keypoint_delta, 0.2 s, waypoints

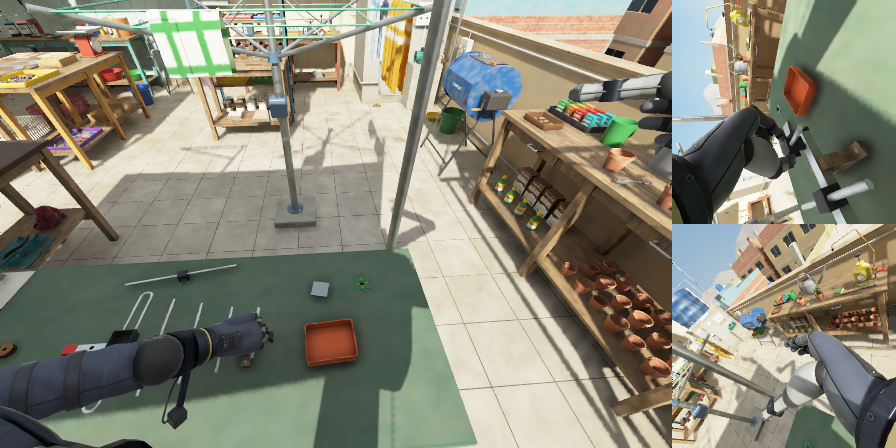R 286 87 278, -32 33 89, 95 11 30, 96, tips 15 -12 123, 21 106 124, 4 106 125, -13 107 122, -28 104 102. L -189 607 278, -5 77 64, -100 0 -7, 10, tips 15 -29 124, 15 -63 125, 6 -45 62, -11 -43 56, -22 -42 51. Base. Camera 721, 0 69 73, 100 0 0

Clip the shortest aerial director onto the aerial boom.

R500500500 L500500500509500501490500500t502484495i503515495m500500500r500500500l501501501 B500500500
